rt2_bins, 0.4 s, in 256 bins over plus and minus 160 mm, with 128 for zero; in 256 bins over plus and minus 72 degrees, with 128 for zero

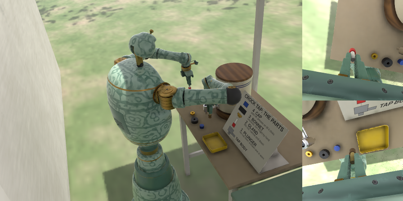R 361 -202 194, 0 1 -100, -30 -95 -1, 10. L 496 152 185, 9 -3 -100, -31 -95 0, 11. Base. Camera -660 -1300 1341, 41 72 -56, 82 -56 -13

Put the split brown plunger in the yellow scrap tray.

0 94 80 98 128 128 128 255 119 59 143 128 128 128 255 128 128 128
